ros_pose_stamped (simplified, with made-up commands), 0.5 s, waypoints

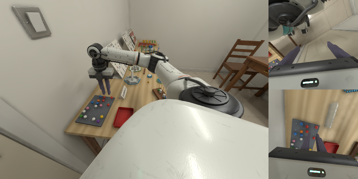R 495 -373 92, -1 1 -100, -90 -43 1, 24. L 195 285 290, 0 0 -100, 0 100 0, 128. Base. Head -60 39. Camera 113 -74 487, 39 -67 -64, -87 -50 0
right_pose: {position: {x: 0.4955, y: -0.3734, z: 0.0923}, orientation: {x: 0.847, y: -0.532, z: -0.006, w: 0.001}}
right_gripper: {position: 0.0240}
left_pose: {position: {x: 0.1949, y: 0.2847, z: 0.2901}, orientation: {x: 0.000, y: 1.000, z: 0.000, w: 0.000}}
left_gripper: {position: 0.1280}
base: {forward: 0.0000, left: 0.0000, turn_left: 0.000}
head: {pan: -1.045, tilt: 0.688}

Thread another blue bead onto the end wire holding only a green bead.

right_pose: {position: {x: 0.5731, y: -0.3063, z: 0.0623}, orientation: {x: 0.815, y: -0.579, z: -0.001, w: -0.002}}
left_pose: {position: {x: 0.1946, y: 0.2849, z: 0.2899}, orientation: {x: 0.000, y: 1.000, z: 0.000, w: 0.000}}
base: {forward: 0.0000, left: -0.0001, turn_left: 0.000}
